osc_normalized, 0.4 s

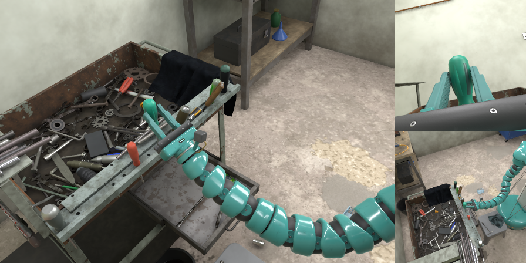R 803 49 589, 84 -5 54, -6 -100 0, 34. Camera 261 434 1136, 51 -51 -69, -76 -65 -8

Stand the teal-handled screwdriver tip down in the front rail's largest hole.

[-0.005, -0.003, -0.350, 0.000, 0.002, -0.011, 0.49]
